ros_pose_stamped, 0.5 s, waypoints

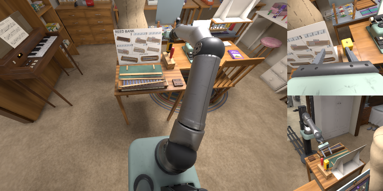R 851 -137 1014, 80 5 -59, -5 -99 -15, 66. Camera 4 143 1448, 57 -5 -82, -10 -100 0
pose: {position: {x: 0.8513, y: -0.1371, z: 1.0140}, orientation: {x: -0.891, y: 0.055, z: -0.448, w: 0.055}}
gripper: {position: 0.0657}

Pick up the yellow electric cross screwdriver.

pose: {position: {x: 0.8844, y: -0.1828, z: 1.0112}, orientation: {x: -0.867, y: -0.024, z: -0.498, w: 0.016}}
